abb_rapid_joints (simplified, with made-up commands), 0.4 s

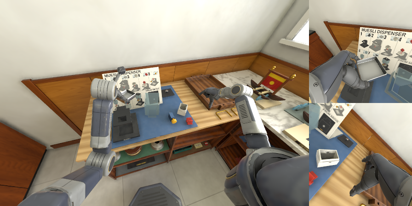R joints 70 54 -53 75 64 -66 -27, 562 -459 151, 17 3 -99, 97 17 17, 72, tips 15 -12 123, 15 106 124, 6 44 75, -10 40 66, -21 39 60. L joints -11 45 -10 101 -14 -106 67, 569 91 260, 32 -38 -87, -71 -70 5, 51, tips 15 -2 125, 16 -91 126, 6 -45 63, -10 -42 56, -22 -42 51. Torso joints 610. Base. Camera 113 -14 653, 69 -13 -71, -19 -98 0
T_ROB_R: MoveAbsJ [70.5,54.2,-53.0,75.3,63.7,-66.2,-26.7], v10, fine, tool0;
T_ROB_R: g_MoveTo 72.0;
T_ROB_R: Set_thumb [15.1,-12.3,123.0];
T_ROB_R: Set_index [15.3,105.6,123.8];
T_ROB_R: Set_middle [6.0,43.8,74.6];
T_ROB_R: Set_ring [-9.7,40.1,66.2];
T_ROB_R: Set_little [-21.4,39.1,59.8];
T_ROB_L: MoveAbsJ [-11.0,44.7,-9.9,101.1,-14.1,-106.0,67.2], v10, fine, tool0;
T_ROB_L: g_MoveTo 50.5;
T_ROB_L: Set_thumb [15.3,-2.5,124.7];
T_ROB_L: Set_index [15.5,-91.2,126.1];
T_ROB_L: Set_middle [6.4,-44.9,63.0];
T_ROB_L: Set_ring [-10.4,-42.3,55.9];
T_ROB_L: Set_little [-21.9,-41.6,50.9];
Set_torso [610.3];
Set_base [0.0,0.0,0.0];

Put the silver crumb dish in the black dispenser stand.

T_ROB_R: MoveAbsJ [70.0,54.4,-53.0,74.2,63.9,-65.9,-27.2], v300, fine, tool0;
T_ROB_R: g_MoveTo 71.7;
T_ROB_R: Set_thumb [14.9,-12.0,123.1];
T_ROB_R: Set_index [15.6,105.6,124.2];
T_ROB_R: Set_middle [5.8,43.3,75.1];
T_ROB_R: Set_ring [-9.8,40.3,66.5];
T_ROB_R: Set_little [-21.3,39.5,60.7];
T_ROB_L: MoveAbsJ [-11.2,44.9,-9.9,100.2,-14.2,-105.6,67.5], v300, fine, tool0;
T_ROB_L: g_MoveTo 35.4;
T_ROB_L: Set_thumb [17.3,-32.5,122.7];
T_ROB_L: Set_index [17.2,-62.6,124.4];
T_ROB_L: Set_ring [-10.2,-42.2,56.0];
T_ROB_L: Set_little [-21.2,-40.7,51.5];
Set_base [-33.5,43.7,5.2];
